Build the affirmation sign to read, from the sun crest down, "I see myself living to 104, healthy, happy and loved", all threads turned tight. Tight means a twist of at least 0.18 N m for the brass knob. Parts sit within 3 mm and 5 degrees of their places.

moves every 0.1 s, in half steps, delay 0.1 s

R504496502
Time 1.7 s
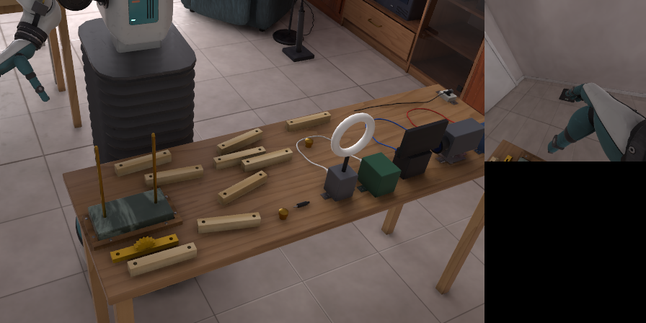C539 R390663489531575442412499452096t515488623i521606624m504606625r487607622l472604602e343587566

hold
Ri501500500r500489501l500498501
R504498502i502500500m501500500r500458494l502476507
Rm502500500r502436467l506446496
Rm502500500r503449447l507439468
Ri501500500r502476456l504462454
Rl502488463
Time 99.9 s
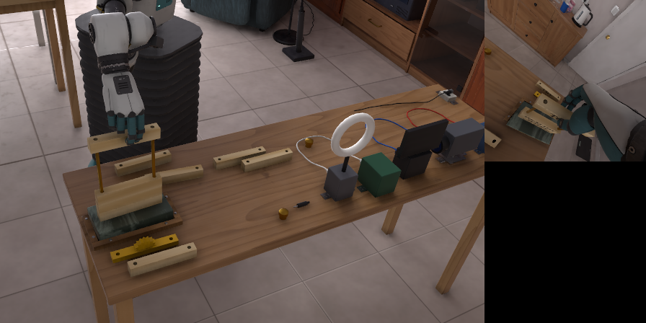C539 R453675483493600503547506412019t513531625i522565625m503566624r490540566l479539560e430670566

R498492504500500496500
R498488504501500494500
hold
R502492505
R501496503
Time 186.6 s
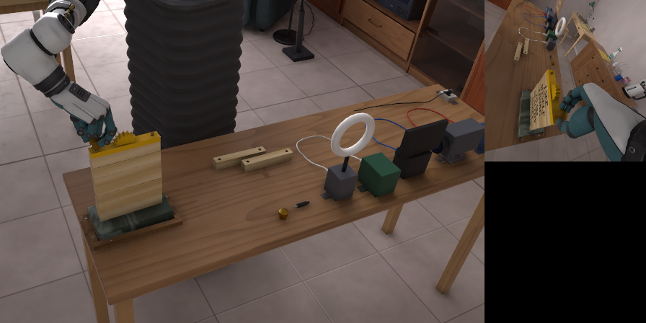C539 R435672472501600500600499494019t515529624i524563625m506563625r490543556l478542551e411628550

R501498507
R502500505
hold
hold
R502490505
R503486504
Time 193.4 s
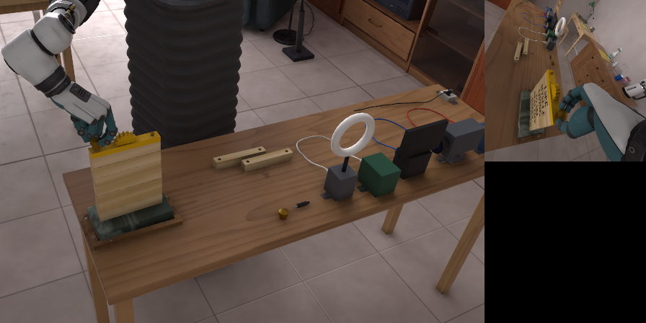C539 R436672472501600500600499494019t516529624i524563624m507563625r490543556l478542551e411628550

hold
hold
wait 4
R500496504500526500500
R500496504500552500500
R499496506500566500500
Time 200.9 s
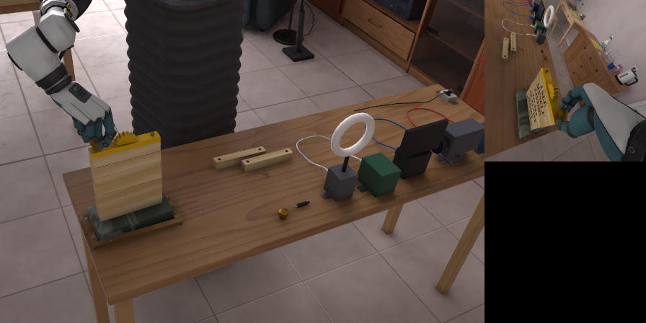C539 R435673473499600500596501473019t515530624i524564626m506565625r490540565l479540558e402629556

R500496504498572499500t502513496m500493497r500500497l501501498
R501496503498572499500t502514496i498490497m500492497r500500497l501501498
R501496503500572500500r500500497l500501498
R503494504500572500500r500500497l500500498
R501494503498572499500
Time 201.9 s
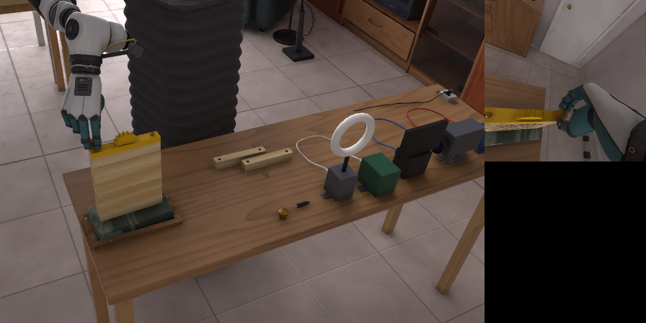C539 R435673473501600500496500400019t515530625i525564626m507564625r491541557l478541552e394639566

R498496504501620503500t501515496r499502499
R498496504501618503500
R497496505501612503500t501514496
R497496505501608503500t501512497i499494498m500496499
R497496505501594503500
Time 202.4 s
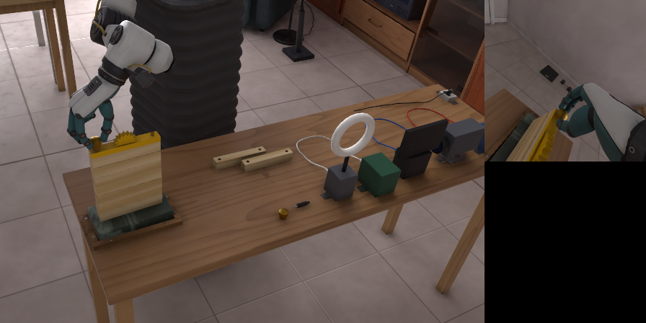C539 R436673473501600500413501451019t515530625i524563626m506563625r490543556l478542551e433649559

R499496506501580503500
R497496505499570502500
R497496505499552502500
Rt501514496i498493498
R496496507500506500500t502515496m500495498
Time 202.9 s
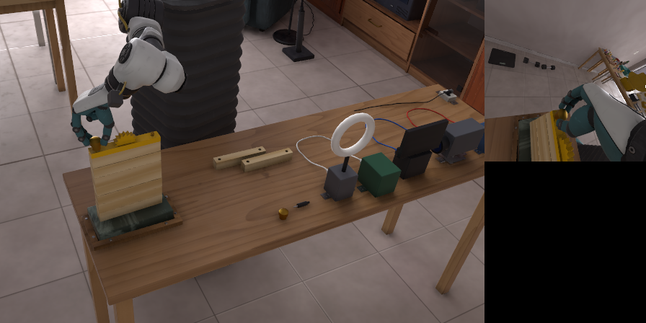C539 R436673473500600500401500516019t515529625i524563626m506563625r490543556l478542551e451633549

Rt502516495i498492497m500494497
hold
Rt501512497i499494499m500496499
Rt500503499i500499500m500499500
R497494505500496500500t500499500i500502500m500502500
R497496505500492500500t500497500i500504500m500504500
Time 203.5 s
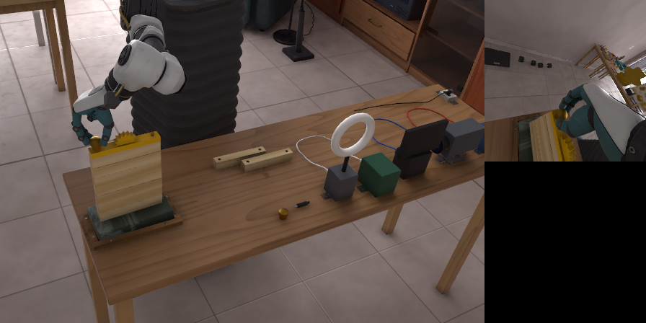C539 R436673473500600500402500519019t516529625i524564626m507563625r490543556l478542551e451632548

R497496505500484500500t499495500i500505500m500506500
R500498504500462500500i500504500r500498503l500500503
R501498503498440499500m500502500r500498506l501498505
R500498504498424499500t500500499r500499504l500499503
R498496504500408500500t500501500r500500502l501498504
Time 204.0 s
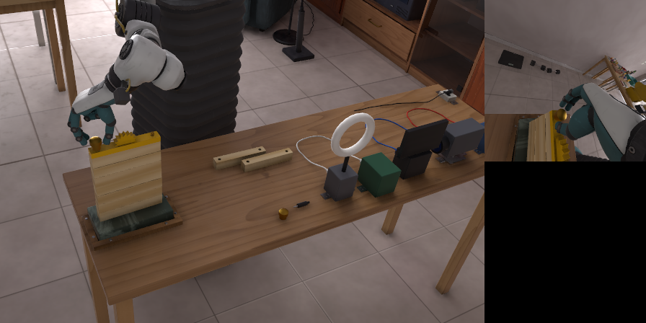C539 R435673473500600500400500495031t515523625i524569626m507569625r490541559l478541554e446641552

R499496502500394500500r500500502
R499496502500386500500t500501500l501499503
R501494503500382500500r500500502
R501494503500382500500r500500502l500500502
R503496504501382498500r500500502
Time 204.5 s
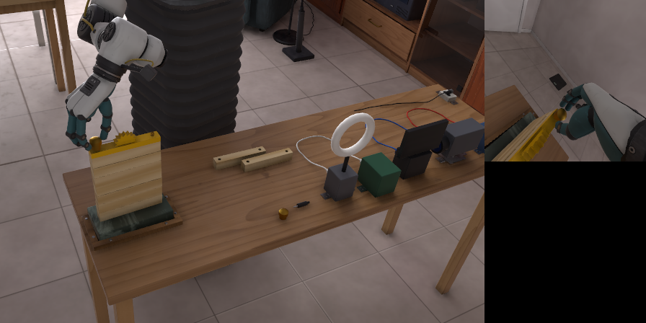C539 R435673473499600500441500419030t515525625i524569626m507569625r490541563l479539558e418651563

R503496504501382498500r500500502
R505494503499386497500r500500502
R504492502500402496500
R503492499500420496500
R501494498501428498500
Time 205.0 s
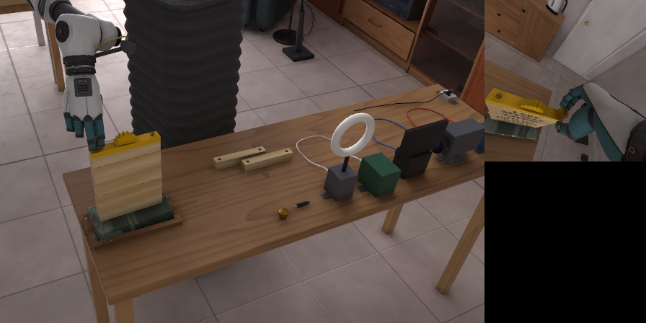C539 R435673474499600500535501406030t515525624i524569626m507569625r490541566l478539560e385626566

R499496497500430500500
R500496500500428500500
R500496500501428498500
R501496503501428498500
R503496504498430499500
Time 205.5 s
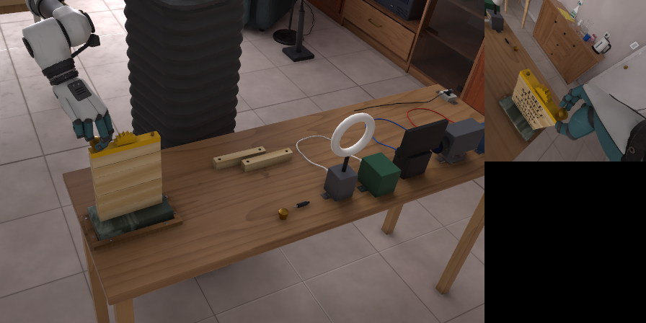C539 R435673473499600501583501444029t515525624i524569626m507569625r490541566l478539560e391626561

R503496504497432501500
R503496504499436502500
R504496505500456500500
hold
hold
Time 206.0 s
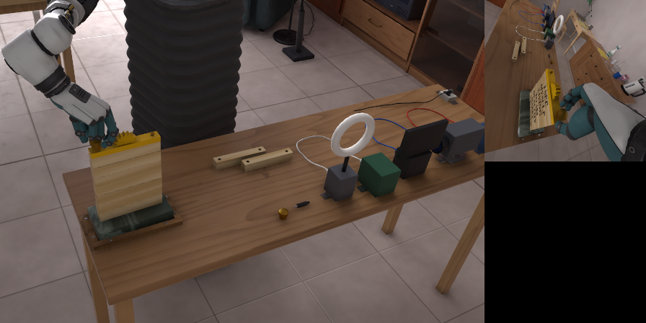C539 R436672472501600500600499494029t515525624i524569626m507569625r490541566l478539560e411628551

R496496507499500502500
hold
hold
Rt500505500i500494500m500495500
R500496504500502500500
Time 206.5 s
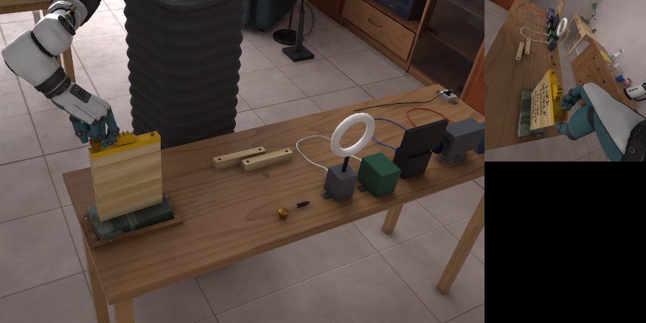C539 R435673473500600500600500496029t515525624i524569626m507569625r490541566l478539560e412628550

Rt500505500i500494500m500495500
R499496506500504500500t499500500i500494500m500495500
R500496504500506500500t500501499i499498499m500498499
R498496504500514500500t500507498i499497499m499497498r500500499l501500499
R496496503499534502500t501513496i499495498m499495497r500500497l501500497
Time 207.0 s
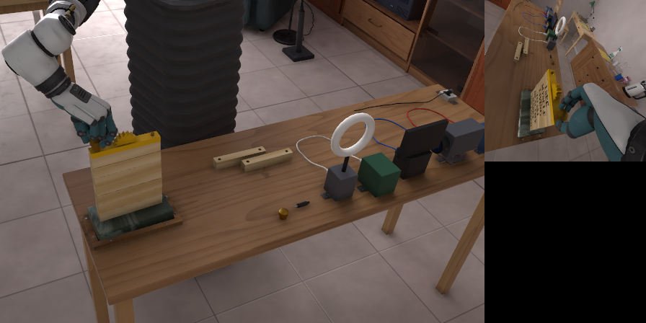C539 R436673473500600500600500492021t515527624i524563626m507564626r490541566l478539560e410629551

R495496504499556502500t502516496i499493498m499493497
R497494505500568500500t501514497r500500497
R498494504498572499500t501512497i498492498r500500497l501500497
R498494504498572499500i498491497m500492497
R500496504498572499500r500500497
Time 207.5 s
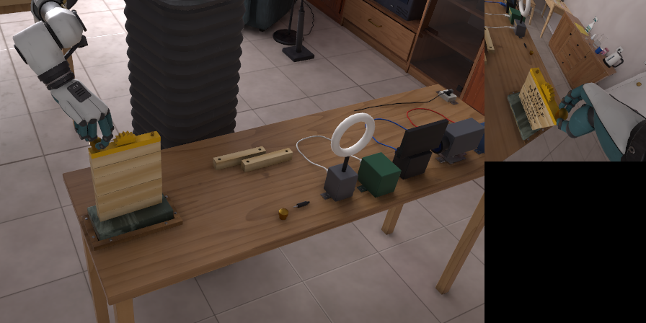C539 R435673473500600500584501445018t515531624i524564626m506565625r490540562l479539556e390625562

R501496503500572500500r500501497l500500498
R501494503500572500500
R499494502498572499500
R498496504497578501500r500501498l500501498
R498496504499592502500
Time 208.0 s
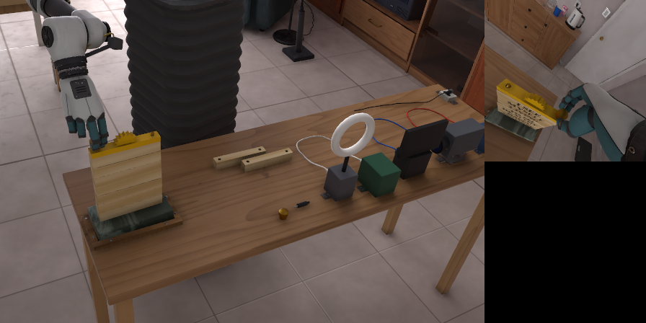C539 R435673473500600501543500410018t516531624i524564625m506564625r490541558l479539553e385624565

R496496503500606500500
R497496501500616500500t499512496r499501499l500501499
R496496503499618502500
R498496504501618503500m500495498
R497494505501620503500
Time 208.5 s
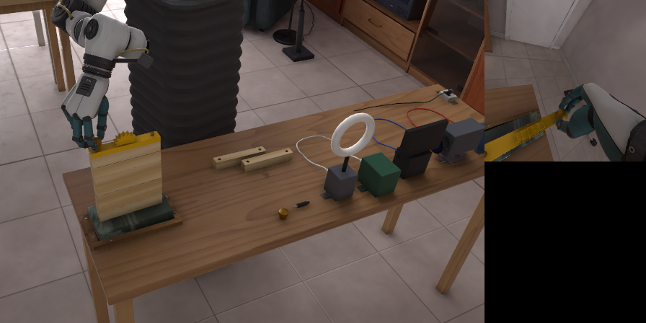C539 R435673473502600500456501410018t516529624i524563625m506563625r490542556l478541551e410649565

R496494507501614503500
R496494507500608504500
R496494507500594504500
R496494507501580503500
R497494505500570500500
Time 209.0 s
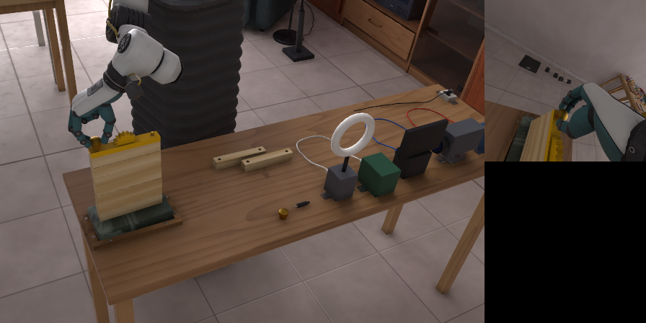C539 R435673473500600500401500483018t515529624i524562625m506563625r490542556l478541551e443644554

R497494505500552500500
R496494507499526502500
hold
hold
hold
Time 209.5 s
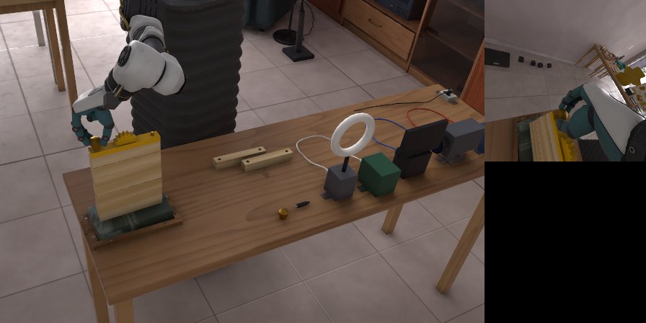C539 R435673473500600500402500520019t515529624i524562625m506563625r490542556l478541551e451633549

Rt500510498i499495499m500497499
R497496505500496500500t500503500i500499500m500499500
R497496505500492500500t500499500i500501500m500501500
R497496505500486500500t500497500i500503500m500503500
R497496505500464500500t499497500i500503500m500504500
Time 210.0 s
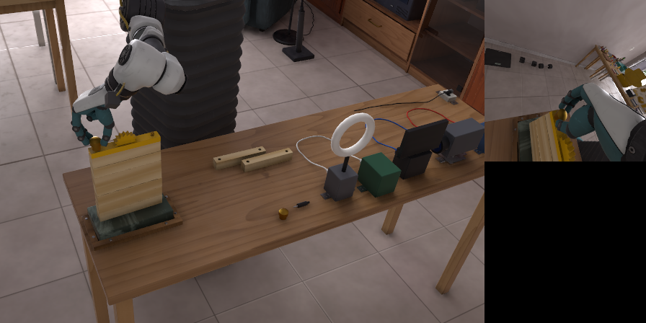C539 R435673473499600500401499517022t516527625i524564626m506563625r490542556l478541551e451633549

R498498504501440498500
R498498504501424498500
R499498502498410499500i500502500m500501500r500499502l500499502
R499496502498396499500i499502500m500501500r500499504l501498505
R498496504500386500500m500501500l500499504
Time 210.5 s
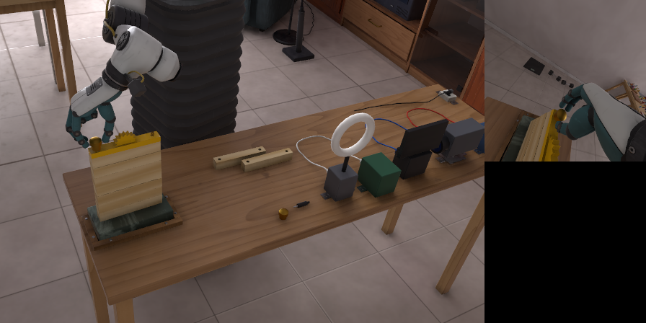C539 R435673473500600500413500451028t515525625i524568626m506568625r490541558l478540553e433650559

R498494504500384500500m500501500r500499506
R501496503500382500500i500501500l500500502
R504496502501380498500r500499505
R505496503501382498500r500500502l501500502
R505494503499386497500r500500502l501500502
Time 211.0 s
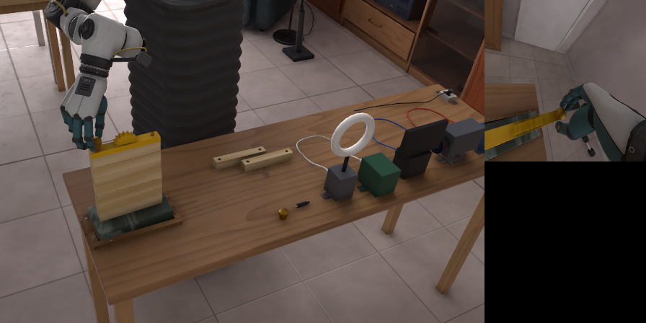C539 R435673473499600501486500401029t515524625i524569626m506568625r490540565l478539557e402645566

R504492502500402496500
R502492501500418496500l500500502
R501494498501428498500
R499496497500432500500
R500496500501430498500
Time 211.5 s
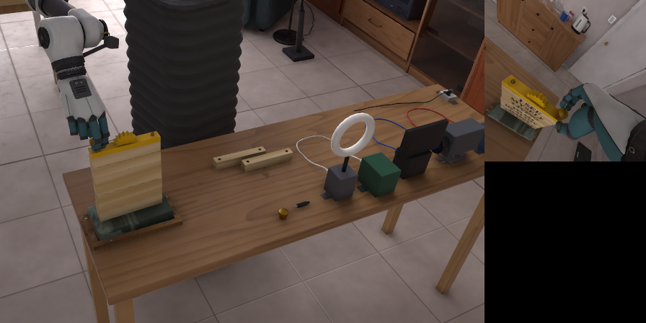C539 R435673473499600500564501423030t515524625i524569626m506569625r490540566l478540559e386623564

R499496502499428497500
R501496503498428499500
R501496503500430500500
R504496502500432500500
R505496503500434500500
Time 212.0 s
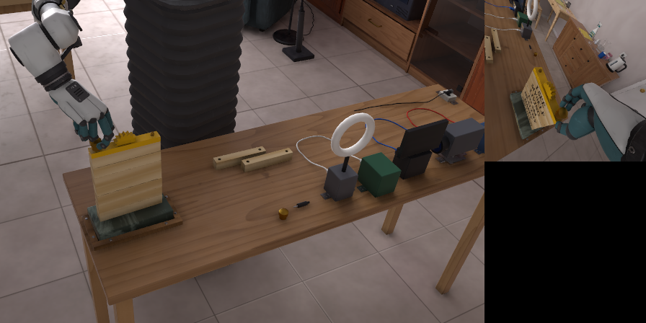C539 R434673473500600500595500468030t515524625i524569626m506569625r490540566l478540559e397629558

R504496505499452502500
R503496506499476502500
hold
R496496507
R498496508500500500500
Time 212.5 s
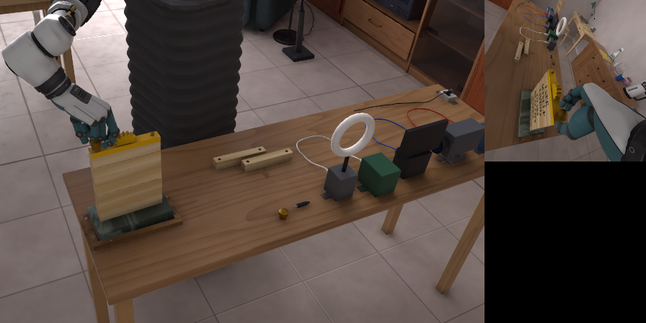C539 R435673473500600500600500495030t515524625i524569626m506569625r490540566l478540559e412628550

R499496506
hold
hold
R503496504t500506500i500494500m500495500
hold
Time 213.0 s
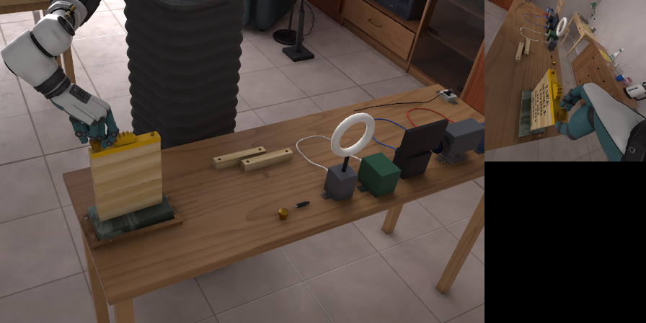C539 R435673473500600500600500495027t515525625i524568626m506568625r490540566l478540559e412628550

R502496505500502500500t500506500i500494500m500495500
R502494505500504500500t500501500i500494500m500498500
R500494504500508500500t500505498i500497499
R500496504499514502500t501511497i499496498m500496498r500500497l501500498
R498496504499534502500t501515496i499495498m500495498
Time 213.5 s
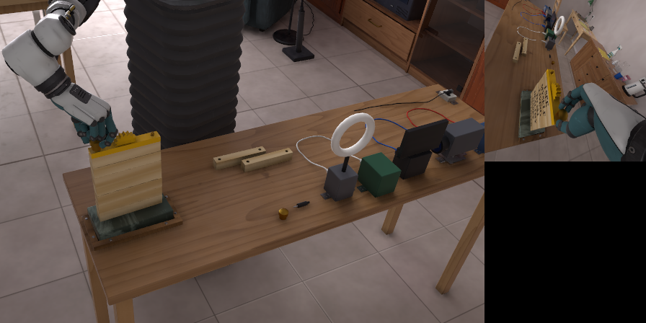C539 R435673473500600500600500491020t515528625i524563626m506565626r490540566l478540559e411628551

R498496504498554499500t501511497i499495498r500500497l501501497
R498494504498566499500t501512497i499494498r500500497
R500494504498570499500t501512497i498493498m500494498r500500497l501500498
R500494504500572500500t502513496i498492498m500492497r500500497l500500498
R501496503500572500500t502514496i498491498r500500497l500500498
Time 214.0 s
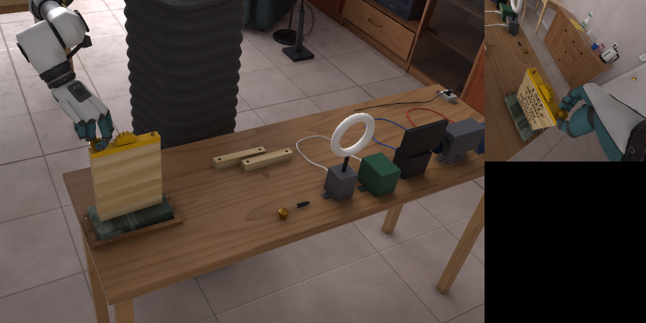C539 R435673473500600500580501440019t515531624i524564626m506565625r490540561l479540555e390626562

R501496503500572500500l500500498
R503494504498572499500r500501497l500501498
R501494503498574499500l500501498
R501496503498580499500
R501496503500594500500r500501498l500501498
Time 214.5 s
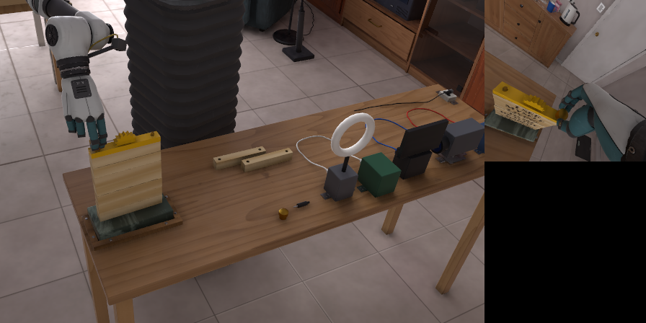C539 R435673473500600500536500407019t515530624i524564626m507565625r490541558l478541552e385624566

R499496502499606502500
R499496502499616502500t502512496i499492497m499493497r500501499
R499496502499618502500t501509498i499494498m499495498r500502499
R498496504502620501500
R500494504501618503500t501512497
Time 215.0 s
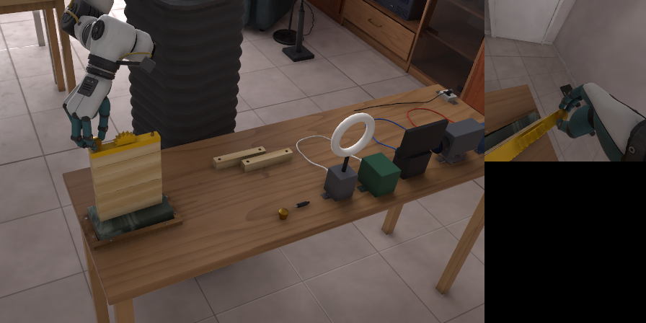C539 R435673473501600500446500416019t516529624i524563625m506564625r490543556l478542551e411649565

R500494504501612503500i499494498
R500494504501606503500m500495498
R499494506501592503500t501513496i498493498m500494498
R499494506501578503500t501512497
R497496505499568502500t501513497i498492498
